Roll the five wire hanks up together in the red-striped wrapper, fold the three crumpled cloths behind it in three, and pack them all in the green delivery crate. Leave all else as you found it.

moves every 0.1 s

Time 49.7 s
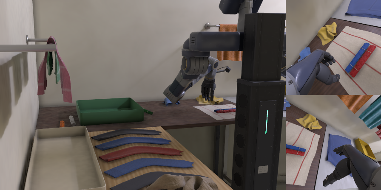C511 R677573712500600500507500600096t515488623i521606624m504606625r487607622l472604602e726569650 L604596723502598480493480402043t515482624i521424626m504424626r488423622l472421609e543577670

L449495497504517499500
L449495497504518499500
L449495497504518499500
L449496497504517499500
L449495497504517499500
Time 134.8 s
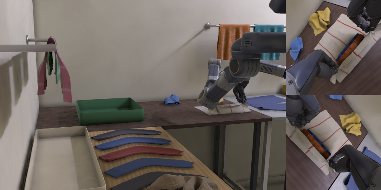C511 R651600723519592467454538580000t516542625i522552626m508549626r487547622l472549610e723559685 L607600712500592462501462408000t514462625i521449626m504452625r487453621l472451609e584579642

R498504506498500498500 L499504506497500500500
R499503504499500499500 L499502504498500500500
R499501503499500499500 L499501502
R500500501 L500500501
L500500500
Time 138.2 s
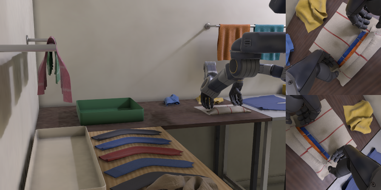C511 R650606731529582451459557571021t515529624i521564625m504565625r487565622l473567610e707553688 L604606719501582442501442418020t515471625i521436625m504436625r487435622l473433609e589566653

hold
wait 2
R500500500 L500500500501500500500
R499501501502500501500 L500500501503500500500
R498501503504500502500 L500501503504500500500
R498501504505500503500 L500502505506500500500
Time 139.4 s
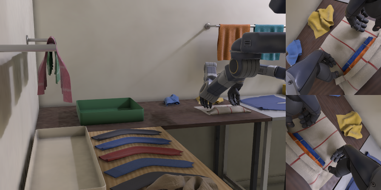C511 R647607737520591465455540579020t515529624i521564625m504564625r487565622l473567610e712555687 L603607725500592460501460408020t515471625i521436625m504436625r487435622l473433609e587572649

R500493508508500505500 L497494508509500500500
R499492507507500504500 L497492507509500500500
R499491507507500504500 L497491505509500500500
R500490505507500504500 L497490504508500500500
R501489504506500503500 L497490504507500500500
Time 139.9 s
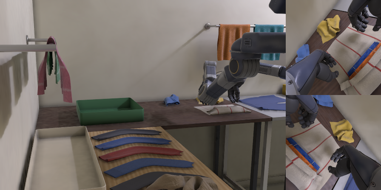C511 R647602742512597479452524584020t515529624i521564625m504564625r487565622l473567610e718556687 L601602730500597476501476403020t515471625i521436625m504436625r487435622l473433609e585574646

R500490503505500503500 L498490503505500500500
R500492503504500503500 L499492502504500500500
R500495502503500502500 L499494502504500500500
R500496501502500501500 L499496501
L499498500501500500500
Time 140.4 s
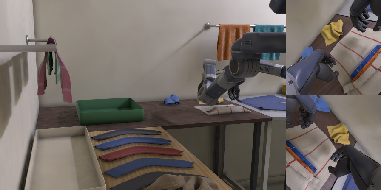C511 R646599744508598485451517585020t515529624i521564625m504564625r487565622l473567610e720557686 L601599732500598482501482402020t515471625i521436625m504436625r487435622l473433609e584575645

L500499499
hold
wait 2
R499499497502500501500 L501498498502501500500
R498498496503499502500 L503498497504501499500
R498497493505498503500 L505497495506502499500e495508491
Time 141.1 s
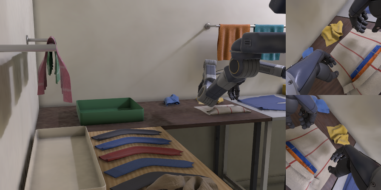C511 R646599744507599487451515586020t515529624i521564625m504564625r487565622l473567610e721557686 L601599732500599485500485401020t515471625i521436625m504436625r487435622l473433609e584577644

R497496491508497505500 L507496494509503499500
R496496490510496507500 L509496493511504499500
R495496489511496508500 L510496492513504499500
R494496488511496508500 L510495492514505499500
R494496487512496508500e515514488 L510495492514505499500
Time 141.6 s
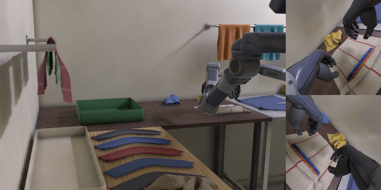C511 R643597739495600505444493583020t515529624i521564625m504564625r487565622l473567610e730565681 L606597729502600507493507400020t515471625i521436625m504436625r487435622l473433609e583586635

R495495487512496508500 L510496492514505499500
R495495487511496508500 L510496492514505498500
R495497487511496507500 L510497491513504498500
R496498486510496506500 L510497489512504499500
R499499484507497505500 L508499487509503499500
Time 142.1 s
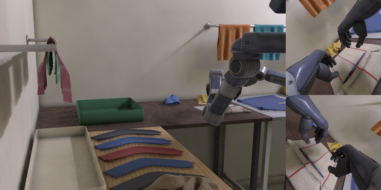C511 R640595733480595525441468574020t515529624i521564625m504564625r487565622l473567610e737574672 L612595726505595531485532406020t515471625i521436625m504436625r487435622l473433609e585596622

R501501483505498504500 L507500484506502499500
R502502482 L507502482503501500500
R504503482 L505504482
R504505484 L504505484
R503506487e505505492 L503505487500500500500
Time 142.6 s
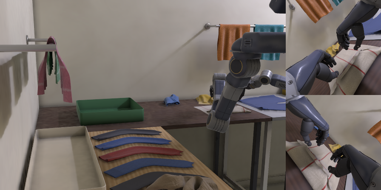C511 R641596724476593529441462571020t515529624i521564625m504564625r487565622l473567610e740582664 L615596717506593537484537409020t515471625i521436625m504436625r487435622l473433609e590601612

R502507491500500500500 L502506492
R501507495 L501507495
R500507497 L501507497
R500506499 L501506498
R500504499 L500504499
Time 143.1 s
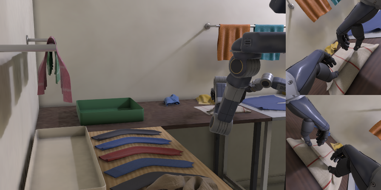C511 R642600722476593529441462571020t515529624i521564625m504564625r487565622l473567610e740584661 L616600715506593537484537409020t515471625i521436625m504436625r487435622l473433609e592603608

R501502499 L500503499
L500501499
hold
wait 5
R499500500 L500499500
L500499501
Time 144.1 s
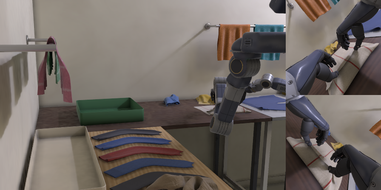C511 R642601722476593529441463571020t515529624i521564625m504564625r487565622l473567610e741584661 L616601715506593537484537409020t515471625i521436625m504436625r487435622l473433609e592603607

R499500501 L499499502
R500499503 L499500502
R499499504 L499500503
R499500504 L499500504
R499500505 L499499505
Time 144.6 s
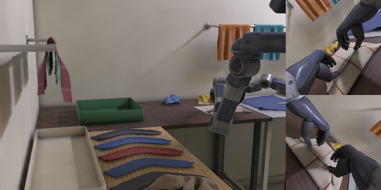C511 R641601724476593529441463571020t515529624i521564625m504564625r487565622l473567610e740583662 L615601717506593537484537409020t515471625i521436625m504436625r487435622l473433609e591602609

R499499505 L499499505
R498499505 L498499505
R498500506 L498500505
R498500506 L498501506
R499500505 L498501506
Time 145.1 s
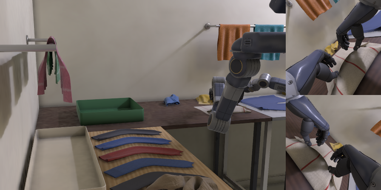C511 R640601727476593529441463571020t515529624i521564625m504564625r487565622l473567610e739582664 L614601720506593536484537409020t515471625i521436625m504436625r487435622l473433609e590601612

R499501505 L498501505
R498502505 L499501504
R498502504 L499502504
R499503504 L499503504
R500503504 L499504503
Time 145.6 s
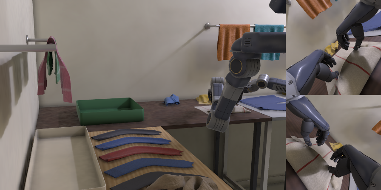C511 R639603730476593529441463571020t515529624i521564625m504564625r487565622l473567610e738581666 L613603723506593537484537409020t515471625i521436625m504436625r487435622l473433609e589600613

R500504503 L499504503
R499504503 L499504503
R498504503 L499504503
R499504503 L499504503
R499505503 L499504503
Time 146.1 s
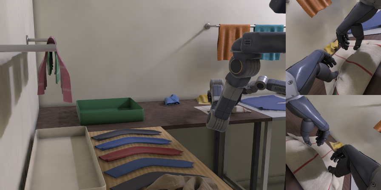C511 R639605733476593529441463571020t515529624i521564625m504564625r487565622l473567610e737582666 L613605725506593537484537409020t515471625i521436625m504436625r487435622l473433609e589600614

R499505502e500498503 L499504503
R499505503 L499505503
R500504503 L499505503
R499504502 L500505502
R499505502 L500505502
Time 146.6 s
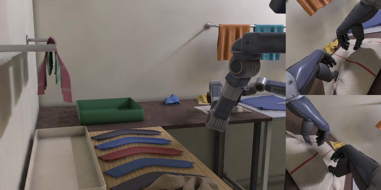C511 R638608735476593529441462571019t515531624i521564625m504564625r487565622l473567610e736581667 L612608728506593537484537409018t515469624i521436625m504436625r487435622l473433609e589600615

R499505502 L499505501
L499503501t500503500
R500501500t500498500 L500501500
hold
hold
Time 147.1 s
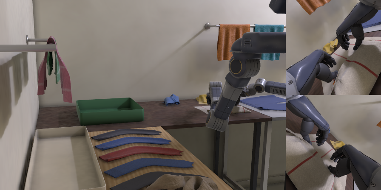C511 R638609736476593529441463571019t515530624i521564625m504564625r487565622l473567610e736581667 L612609728506593537484537409019t515470624i521436625m504436625r487435622l473433609e589600615

Rt500498501 Lt500502501
Rt500497501
Lt500502501
hold
hold
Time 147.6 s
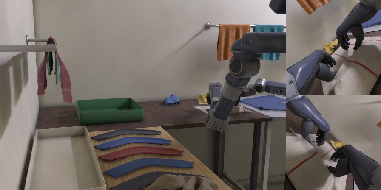C511 R638609736476593529441463571020t515529625i521564625m504564625r487565622l473567610e736581667 L612609728506593537484537409020t515471625i521436625m504436625r487435622l473433609e589600615

hold
hold
hold
hold
R500499501t500493500i500505500m500505500r500505500l500505500 L499499501t501506500i500495500m500495500r500495500l500495500
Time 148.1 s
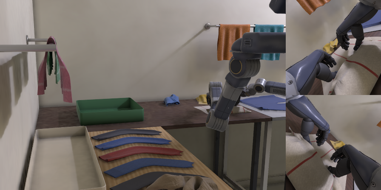C511 R638609736476593529441463571021t515529625i521564625m504564625r487565622l473567610e736581667 L612609728506593537484537409020t515471625i521436625m504436625r487435622l473433609e589600615

R500497504499501499500 L497498504499499500500t501508500
R501495509498502498500t500493500 L494495508497498500500
R501494512497503498500t500498500 L493494511496497501500t500504499
R502493516496504497500t500501500 L491493514495496501500t500499500
R502493518495504496500t500503500 L489493516494496501500t500497500e490483524
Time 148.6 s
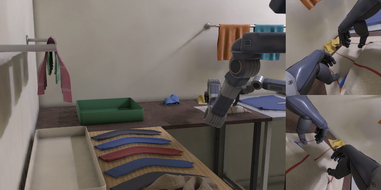C511 R639608741481595525443468576032t515522625i521569625m504569625r487570622l473572610e733577672 L609608733504595531487531406032t516479624i521431625m504431625r487431622l473429609e587596622

R502494520494504496500 L488493517494496501500
R502495521494505496500 L488495518493495501500
R502497521494506496500 L488497518492495500500
R502498521493505495500 L488498518491495500500t499500500
R503499521492505495500 L488500518491494500500
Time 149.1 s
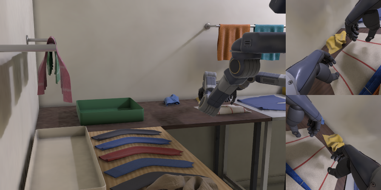C511 R640606753491599514448483584030t515524625i521569625m504569625r487570622l473572610e725567681 L602606743501599517496517401030t515476625i521431625m504431625r487431622l473429609e584585636

R503500520492506495500 L489500518491494501500
R502500518493505496500e479482511 L490500515492496501500
R502500515495504497500e481484509 L491500513494496500500
R502500510497503498500 L493500509496497500500
R501499505498502498500 L497499505498498500500
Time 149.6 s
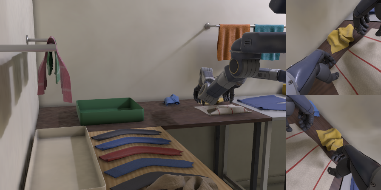C511 R641607762498600503454497589030t515524625i521569625m504569625r487570622l473572610e715559686 L596606751500600503504503400030t515476624i521431625m504431625r487431622l473429609e586573647

L499499501499499500500
R500499500500500500500
hold
R500499499
hold
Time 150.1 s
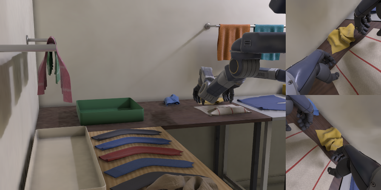C511 R641607762499600502455498589030t515524625i521569625m504569625r487570622l473572610e714558686 L596606752500600502505502400030t515476624i521431625m504431625r487431622l473429609e586572648

hold
hold
hold
hold
hold
hold
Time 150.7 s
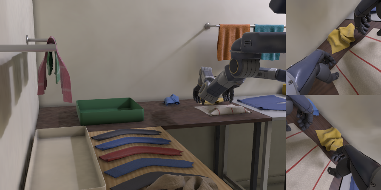C511 R641606762499600502455498589030t515524625i521569625m504569625r487570622l473572610e714558686 L596606751500600502505502400030t515476624i521431625m504431625r487431622l473429609e586572648

hold
hold
hold
R501497496 L501497496
R502495493499500499500 L502495492499501501500
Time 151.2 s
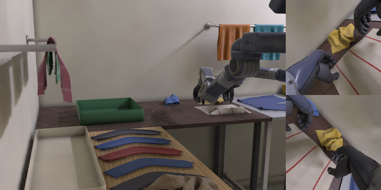C511 R642606762499600502455498589030t515524625i521569625m504569625r487570622l473572610e714558686 L596606751500600502505502400030t515476624i521431625m504431625r487431622l473429609e586573648

R503491487498499499500 L503491487498501500500
R504488483497499499500 L504488483497501500500
R505485478496499498500 L506485478496501500500
R505483475496498498500 L507483474495501500500
R505483473496498498500 L507484473495501500500
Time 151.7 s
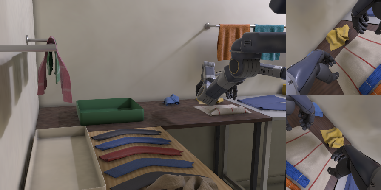C511 R644600752502600496453504588030t515524625i521569625m504569625r487570622l473572610e720557686 L599600741500600496503496400030t515476624i521431625m504431625r487431622l473429609e584575645

R506486472495499497500e510495500 L508486472495502500500
R507490471495499497500e510495500 L508489471494501500500
R506493470495499497500 L509492470494501500500
R506495470495499497500 L509495470494501500500
R506497470495499498500 L509497470494501499500e496505494
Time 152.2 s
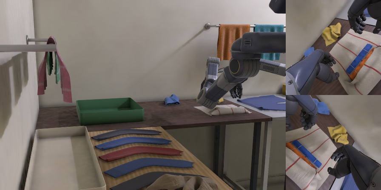C511 R648594735508599487452515586030t515524625i521569625m504569625r487570622l473572610e726557685 L604595724500599485500485401030t515476624i521431625m504431625r487431622l473429609e583579642

R506498472496499498500 L508497473495501499500
R505498477496499498500 L507498477496501500500
R503498484 L505499484497500500500
R502499490498500499500 L503499490498500500500
R501500494 L502499495
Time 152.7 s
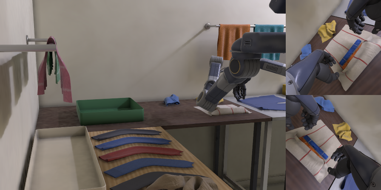C511 R650594726510598482452520585030t515524625i521569625m504569625r487570622l473572610e729558684 L607594714500598480499480402030t515476624i521431625m504431625r487431622l473429609e582581639

hold
R500499499
hold
Rt500502500i500498500m500498500r500498500l500498500 L500500498t500499500m500501500r500502500l500502500
R500501499499500499500t500507499m500499500 L500501497t500495499i500502500m500502500
R501504499498501499500t500502500m500498500 L499503496500499500500t500498500l500501500
R501508499496502498500 L499505495500498500500t500496500
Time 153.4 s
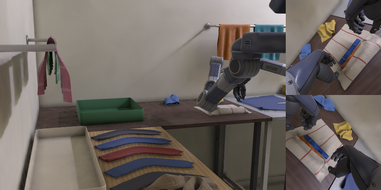C511 R650594725511598481452522585025t515528624i521568625m504568625r487568622l473570610e728558684 L607594714500598479500479402026t515473624i521432625m504432625r487432622l473430609e582582638

R502511499494502497500t500498500e493497503 L499507493500498500500t500501500
R501512499494502497500 L498510491500498500500t500501500
R502513499495502497500 L498512491500498500500
R501513498496502498500 L499511492500498500500
R501512498498501499500 L499511494
